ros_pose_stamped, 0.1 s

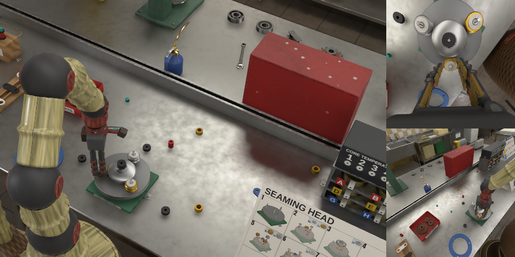R 351 224 104, 0 0 -100, -73 -68 0, 45. Base. Camera -287 -689 1467, 52 44 -73, 68 -73 5
pose: {position: {x: 0.3509, y: 0.2238, z: 0.1040}, orientation: {x: -0.917, y: 0.400, z: 0.001, w: 0.002}}
gripper: {position: 0.0448}
base: {forward: 0.0000, left: 0.0000, turn_left: 0.000}

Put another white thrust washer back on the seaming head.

pose: {position: {x: 0.3503, y: 0.2235, z: 0.1033}, orientation: {x: -0.917, y: 0.400, z: 0.002, w: 0.002}}
gripper: {position: 0.0502}
base: {forward: -0.0001, left: -0.0001, turn_left: 0.000}
